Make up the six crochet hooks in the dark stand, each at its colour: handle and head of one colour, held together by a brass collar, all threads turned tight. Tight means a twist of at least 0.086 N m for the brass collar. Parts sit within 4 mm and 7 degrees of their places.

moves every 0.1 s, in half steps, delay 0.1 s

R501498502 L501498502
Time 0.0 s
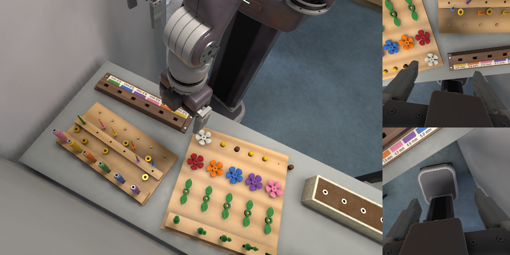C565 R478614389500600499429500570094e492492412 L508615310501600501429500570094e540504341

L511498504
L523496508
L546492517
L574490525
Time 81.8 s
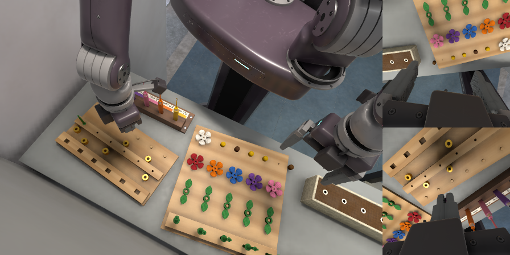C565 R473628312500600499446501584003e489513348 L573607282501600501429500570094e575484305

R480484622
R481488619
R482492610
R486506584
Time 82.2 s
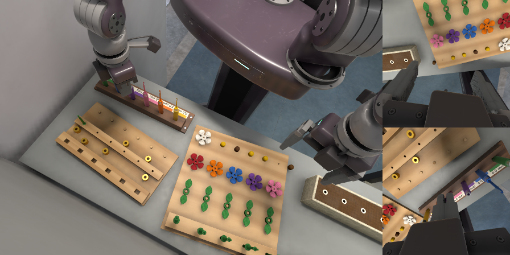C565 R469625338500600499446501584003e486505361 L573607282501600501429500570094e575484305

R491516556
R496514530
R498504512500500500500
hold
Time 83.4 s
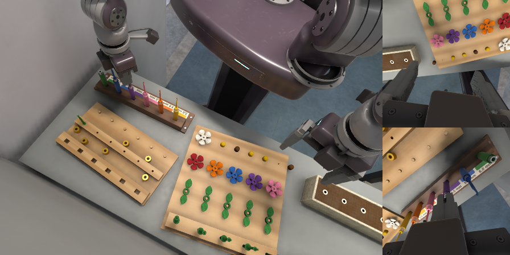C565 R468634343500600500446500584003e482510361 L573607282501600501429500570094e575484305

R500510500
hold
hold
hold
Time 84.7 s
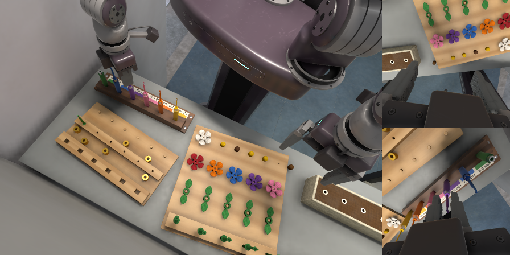C565 R468626343500600500446500584018e486503366 L573607282501600501429500570094e575484305

R454448470
R430492454
R418532446
R417556444
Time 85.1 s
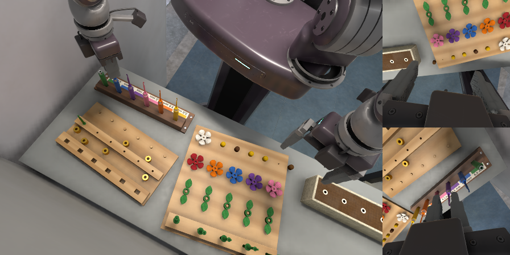C565 R458619337500600500446500584018e480504363 L573607282500600500429500570094e575484305

R417564444
R421564447
R424564450
R440560461
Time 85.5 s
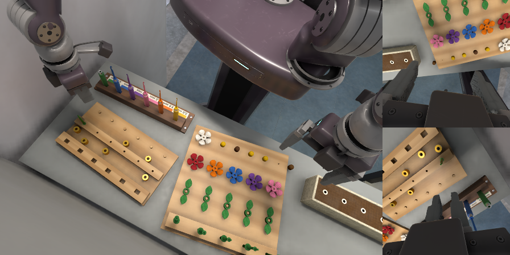C565 R441632325501600501446500584018e467520353 L573607282501600500429500570094e575484305

R461550475
R479534487
hold
hold
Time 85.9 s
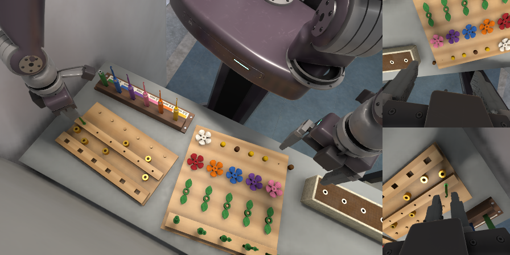C565 R433641320500600500446500584018e463529350 L573607282501600501429500570094e575484305

hold
R501500502
hold
hold
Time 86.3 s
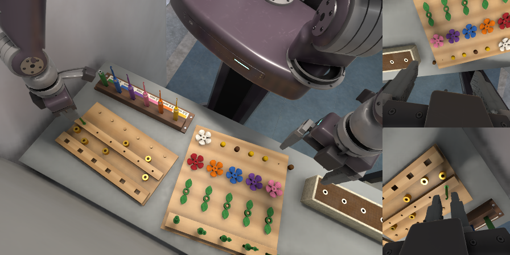C565 R433641320500600500446500584018e463529350 L573607282501600501429500570094e575484305

R501500502
hold
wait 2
R501508502
R503520501
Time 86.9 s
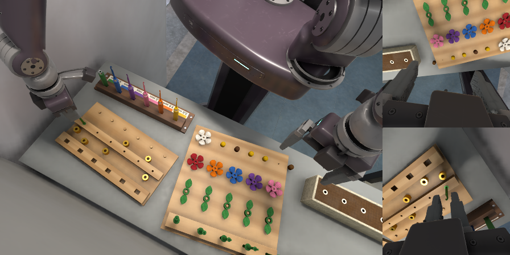C565 R433642320500600500446500584018e463529349 L573607282501600501429500570094e575484305

R503532501
R501538502
R501542502
R501540502
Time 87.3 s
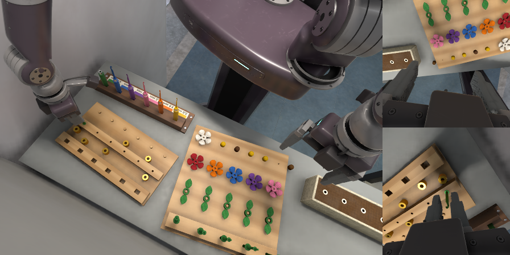C565 R433650319500600500446500584018e461536348 L573607282501600501429500570094e575484305

R501530502
R501516502
R501506502
hold
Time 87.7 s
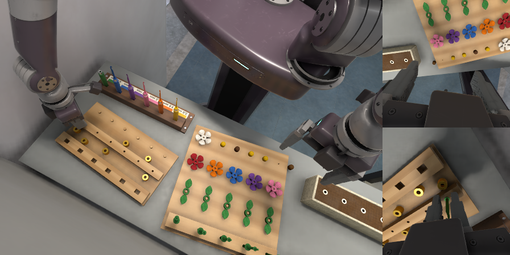C565 R433654320500600500446500584018e461539347 L573607282501600501429500570094e575484305

hold
R501498502500500500482
hold
hold
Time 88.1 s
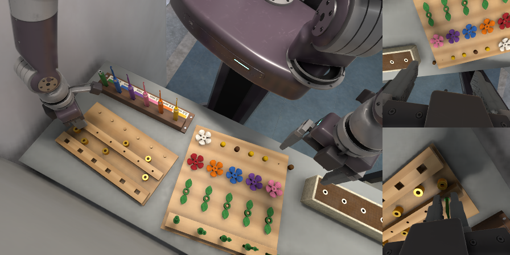C565 R433654320500600500446500584005e461540347 L573607282501600501429500570094e575484305

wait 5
R501496502
hold
hold
hold
R501480502
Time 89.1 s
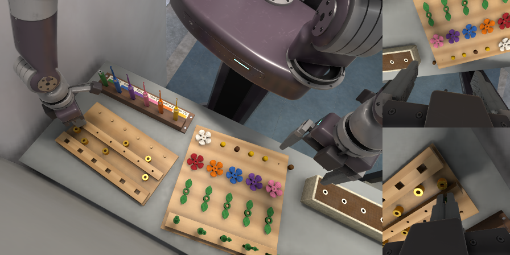C565 R433654320500600500446500584005e461539347 L573607282501600501429500570094e575484305

R502458504
R504430509
R507412521
R514408544
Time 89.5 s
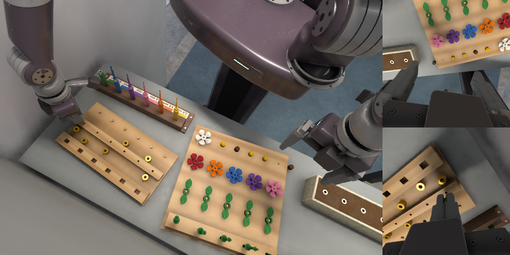C565 R434644321499600500446500584005e463528350 L573607282501600501429500570094e575484305

R523418569
R530438590
R533456601
R531468604
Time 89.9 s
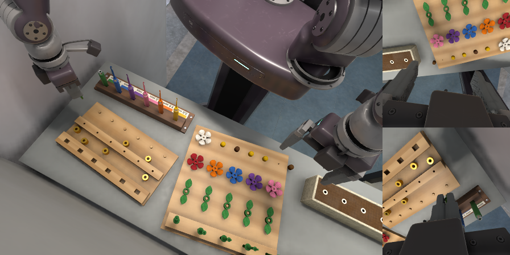C565 R439629335499600499446500584005e469513362 L573607282501600501429500570094e575484305

R530478596e523466558 Le499500498
R525496574
R517510549
R508510525
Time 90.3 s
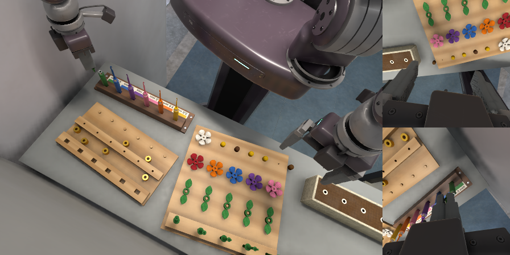C565 R444626353500600500446500584005e471508371 L573607282501600501429500570094e575484305

hold
R501500502
hold
R501500502
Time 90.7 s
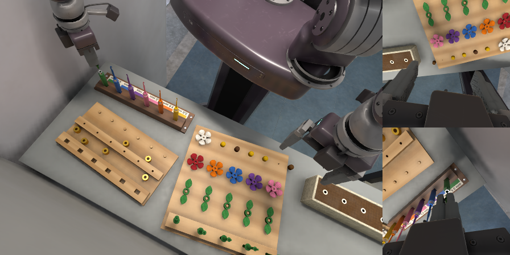C565 R444627354500600500446500584005e471508371 L573607282501600501429500570094e575484305

R502510504501500497500
R502520504502500495500
R501522502
R500516500
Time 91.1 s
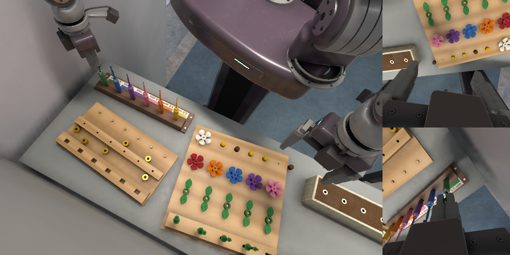C565 R445631355502600501446500584005e469511370 L573607282501600501429500570094e575484305

R501516502
R501520502
R501518502
R501510502
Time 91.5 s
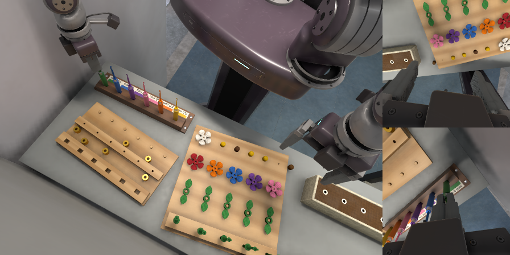C565 R444635355502600501446500584005e467514369 L573607282501600501429500570094e575484305

R501504502
hold
hold
R503502501500500500523
hold
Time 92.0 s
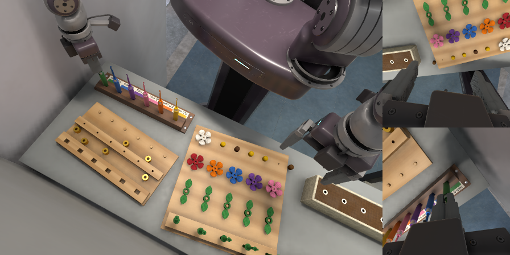C565 R444635355502600501446500584013e467514369 L573607282501600501429500570094e575484305

hold
R501498502
R501486502498500501500
R501464502497500503500
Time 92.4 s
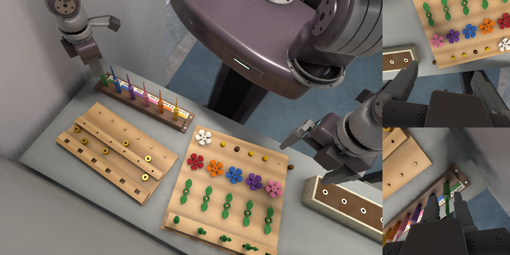C565 R444635355502600501446500584028e467514369 L573607282501600501429500570094e575484305

R498432501
R500402500499500503500
R510402483500496500500
R527428451500490500500
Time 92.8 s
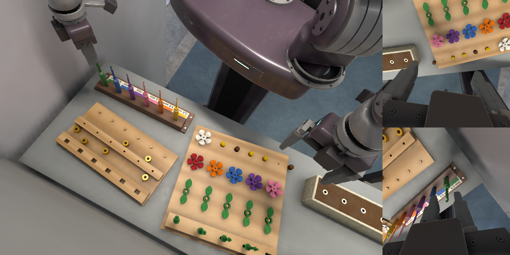C565 R446616352500600500445500583028e476502374 L573607282501600500429500570094e575484305

R542474421502488499500
R550520404502486499500
R554548398499484498500
R556558398499484498500
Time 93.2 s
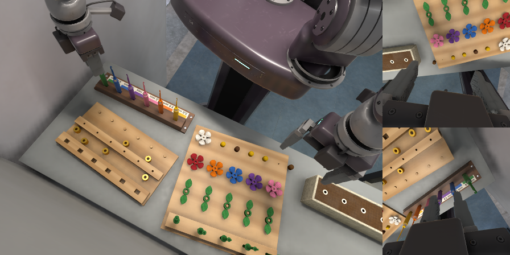C565 R455619335500600501438499578028e481504364 L573607282501600500429500570094e575484305

R556560398497484499500
R556560398497484499500
R556558398497484499500
R556558398497484499500
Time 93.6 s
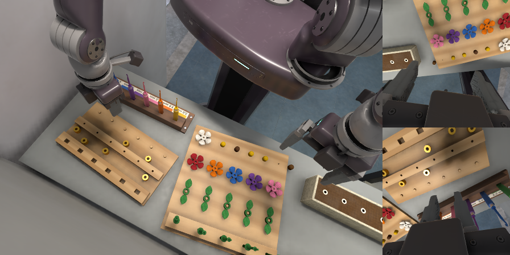C565 R466631314500600501429499571028e484516347 L573607282501600500429500570094e575484305

R556560398497484499500
R556560398497484499500
R555560400497486499500
R552560404497486499500
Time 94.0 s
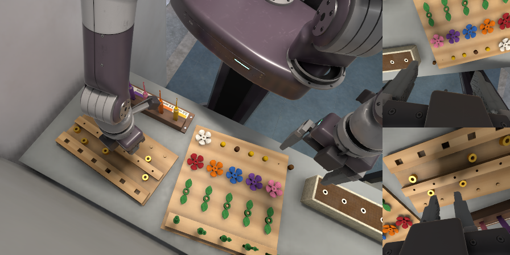C565 R477643292500600501422499563028e490531332 L573607281501600500429500570094e575484305

R544558420496484500500
R532552447496484500500
R519536472497488499500
R507518491
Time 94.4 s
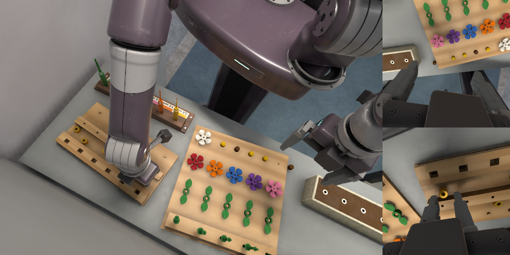C565 R484654280500600501416500554028e494545325 L573607281501600501429500570094e575484305

R502504499498498501500
hold
hold
R501508502
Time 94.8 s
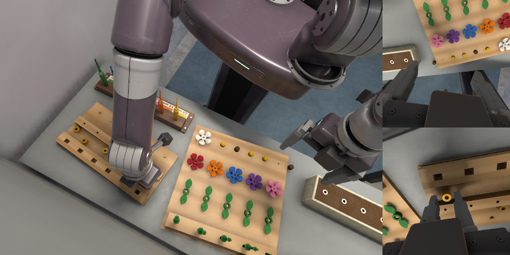C565 R484654279500600500416500554028e494546325 L573607282501600501429500570094e575484305

R501518502
R501522502
R500520500
R501518502
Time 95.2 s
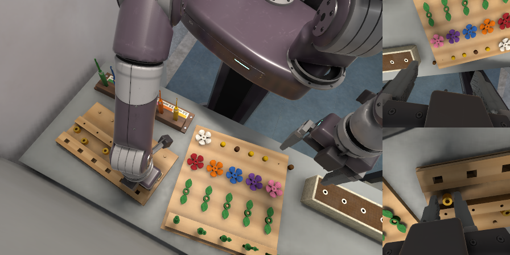C565 R484659279500600501416500554028e494549324 L573607281501600501429500570094e575484305

R501512502
R499506503
hold
hold
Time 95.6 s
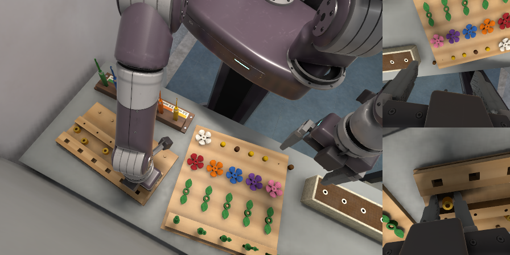C565 R484661279500600500416500554028e494551324 L573607281501600501429500570094e575484305

R501498502500500500472
hold
hold
hold
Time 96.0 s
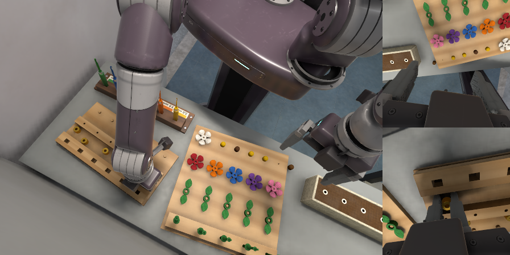C565 R484661279500600500416500554017e494551324 L573607281501600501429500570094e575484305

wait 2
R499474503498498501500
R500446504497490499500
R502426510499450498500
R506420519502410499500
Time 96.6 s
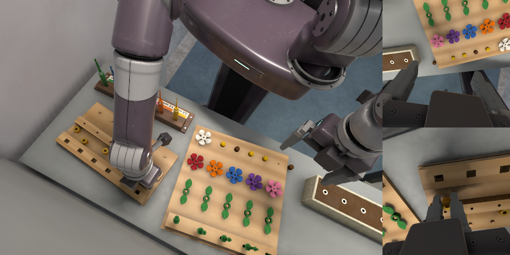C565 R484652280500600499409501541017e494543326 L573607281501600501429500570094e575484305

R513420531502388499500
R519426544502384499500
R524436557502382499500
R526446567502382499500
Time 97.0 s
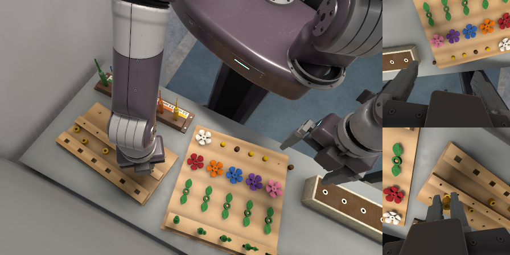C565 R488637288500600499408500461017e497527332 L573607281501600501429500570094e575484305

R529454572502382499500
R530460574502382499500
R530464576502382499500
R533466577502384499500
